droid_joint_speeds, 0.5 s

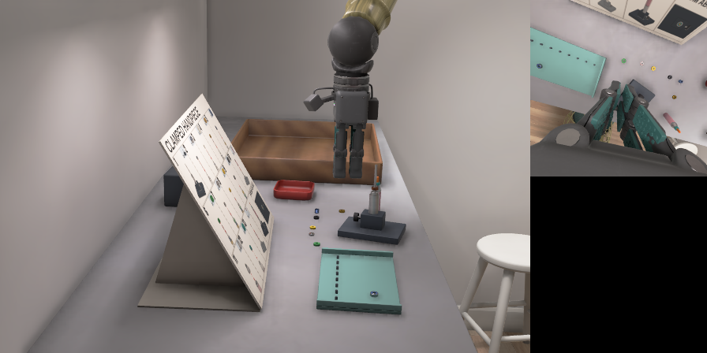R joints 137 39 28 115 -64 -55 62, 665 -262 157, -1 -1 -100, -24 -97 1, 8. Torso joints 646. Camera 1079 919 497, -21 -94 -28, -98 21 2

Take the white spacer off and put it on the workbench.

[-0.33, -0.13, -0.04, -0.09, -0.20, 0.27, 0.14, 0.96, 0.001]
